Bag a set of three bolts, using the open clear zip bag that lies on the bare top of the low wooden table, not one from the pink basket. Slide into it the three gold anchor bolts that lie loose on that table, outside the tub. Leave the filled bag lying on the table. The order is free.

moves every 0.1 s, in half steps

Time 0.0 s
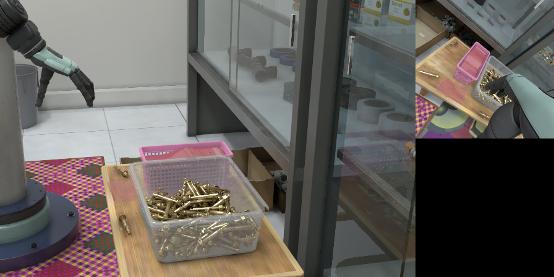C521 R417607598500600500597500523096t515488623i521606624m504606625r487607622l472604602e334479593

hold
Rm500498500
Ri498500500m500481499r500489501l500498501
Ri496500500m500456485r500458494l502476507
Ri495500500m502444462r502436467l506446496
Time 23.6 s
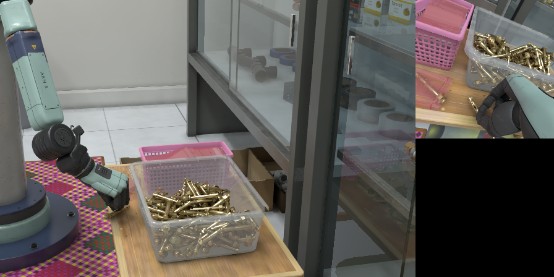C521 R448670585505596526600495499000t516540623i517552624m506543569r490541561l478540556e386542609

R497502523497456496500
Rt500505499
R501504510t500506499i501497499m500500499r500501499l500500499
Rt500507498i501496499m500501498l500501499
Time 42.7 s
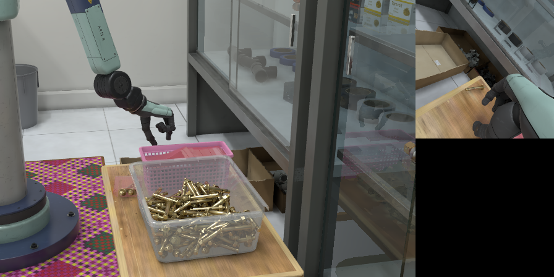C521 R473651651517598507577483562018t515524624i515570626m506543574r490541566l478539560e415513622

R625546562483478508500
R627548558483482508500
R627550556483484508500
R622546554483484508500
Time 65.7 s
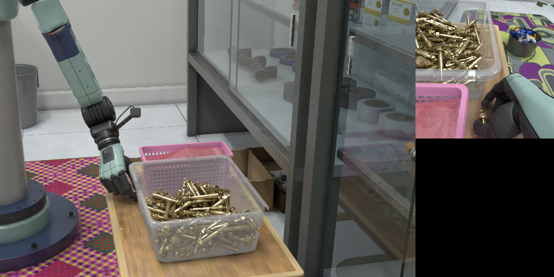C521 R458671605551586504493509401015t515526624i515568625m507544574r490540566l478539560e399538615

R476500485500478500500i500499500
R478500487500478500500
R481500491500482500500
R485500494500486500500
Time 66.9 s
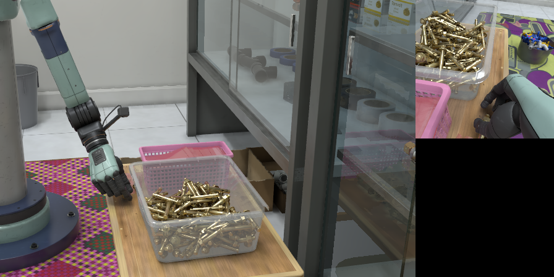C521 R453669603549586511508508401009t515530624i515563626m507544574r490540566l478539560e395535611

R493478491479458497500t500503500i501494500
R487484490471440494500t500503500i501494500
R485488492467430492500i501494500
R485492492465424493500t500503500i501494500
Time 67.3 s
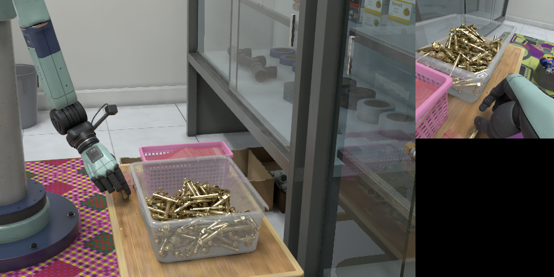C521 R452666601548587513540492409003t515533624i516556626m507544574r490540566l478539560e393533608

R487496490464422491500t500503501i501494500
R490502487464422491500t500504500
R494504485464422491500t500504500i500496499
R496506484462422491500t500506500
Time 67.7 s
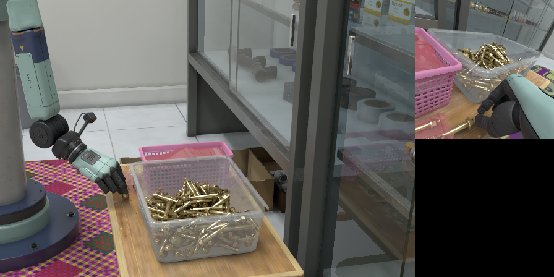C521 R450666599546588516573473438000t515537624i517551625m507544574r490540566l478539560e391536609

R496508486465426493500i500499500
R499514490473442494500t500505500
R503518496481462496500t500503499i501497499
R506524501492480497500t500509497i501491497m500500498r500500499l501500499
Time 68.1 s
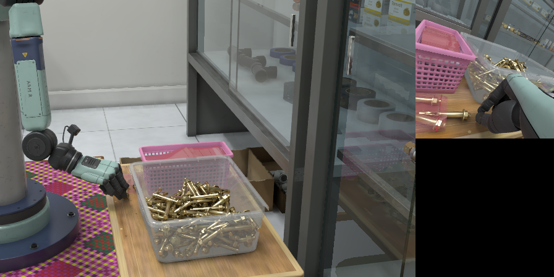C521 R450668597543589516587463469000t515539625i517550625m507544574r490540566l478539560e393541612

R509524505t500505498i500495498m500500497r500500497l501500497
R505520509t500505499i500499500
R504512518r500500499l500500499
R501504522t500504499i500501500m500499501l500500501
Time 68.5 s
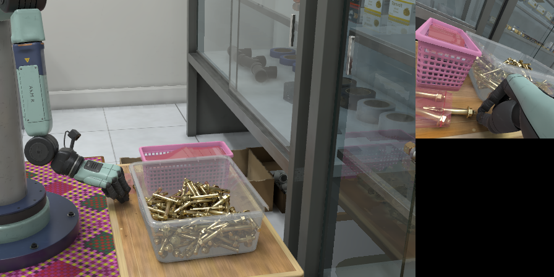C521 R451671599544588517588462471000t514541625i517551626m507544571r490540564l479539557e392545614

R502504526t502510497i502492497m500499501l500500501
R500504526506502503500t502517493i503483493m500500497r500501498l500501498
R499504524513502504500t501502499i500498499m500500497r500500497
R501504524523502507500t501500500i499502501
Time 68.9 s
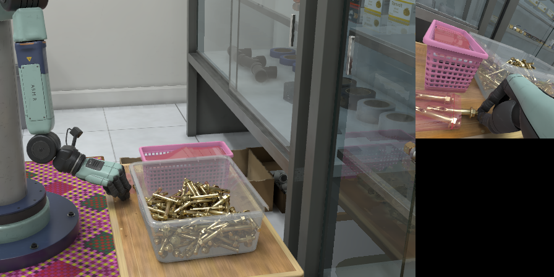C521 R451671603543588520588464469000t513542624i517552626m507544570r490541562l479540556e394544614

R501504522529502506500t502504499i500498499m500500501r500500501l500500501
R501504522527502506500t504519493i504479491m500500498r499501499l500500499
R501504520521502505500m500500497r500500497l500500498
R501502520r500500497
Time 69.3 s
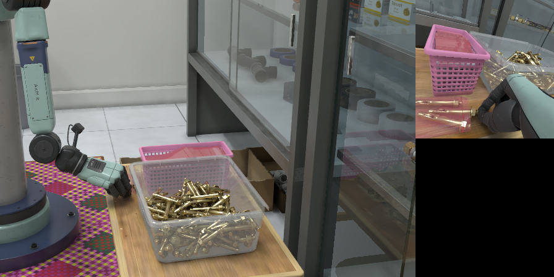C521 R451671607540586531589472464000t512544623i516552626m507544567r490541560l478540555e394544615

R500502518t504517493m500500497r500501497l501501498
R500502514502500500500m500500497r500501497l501501498
Rl500501498
Rm500501498r500501498l500500498
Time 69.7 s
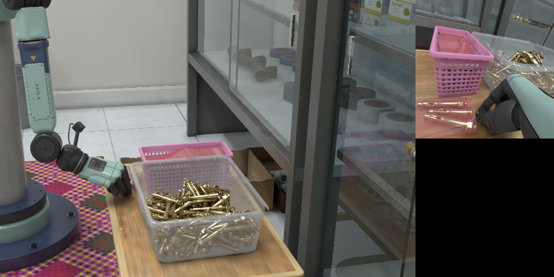C521 R451671609540586533589472464000t512544623i516552626m507544564r490542557l478541552e395544615

Rl500501498
Rm500501499r499501499
Rt504509497i503488496m500501497r499501498l500501498
R498502502t503502499i501495498m500501498l500500499
R499502506500504500500t503501499m500500501r500500501l500499501e493500495
R499502510i500496499m500499504r500499503l501499503
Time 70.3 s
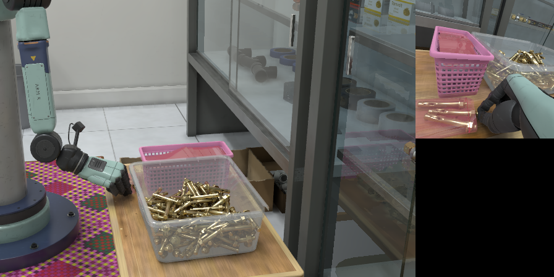C521 R451671609540586533589472464000t513542624i517552626m507545562r490543555l478542550e395544615

R498502512500506500500t501500500i500499500m500499506r500499505l501498504
R498502514500506500500t502502499i501498499m500499506r500499505l501499504
R498502514500508500500m500499503r500499503
R500502512t502509497i502487495m500500501
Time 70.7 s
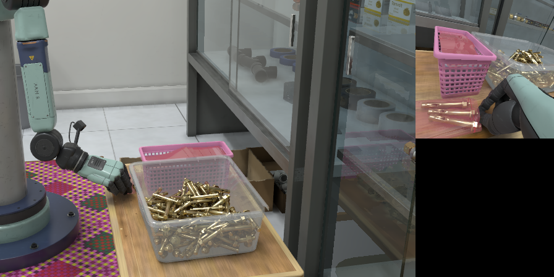C521 R451671611541586531588472461000t513542623i518553626m507544569r490541561l479540555e394543614

Rt503516494i503480491m500500498r500500499l500500499
Rt503517493i503478490m500500497r500501497l500501498
Rm500500497
Rt504517494m500500497r500501497l500501498
